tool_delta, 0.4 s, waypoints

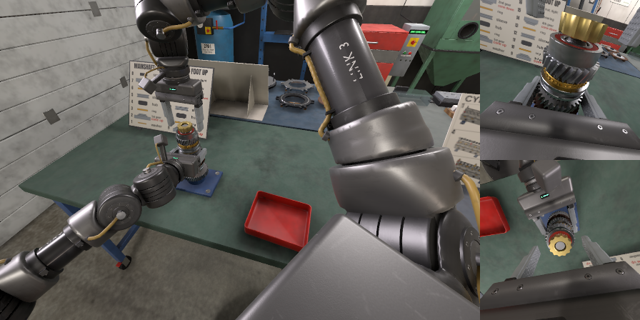R -156 283 479, -1 100 -1, -96 -1 28, 82. L -156 387 484, 17 26 95, 99 0 -17, 72. Head -40 41. Camera 520, 0 66 75, 100 0 0

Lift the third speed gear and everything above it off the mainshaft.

R466477484489520518518 L530500492500500500490
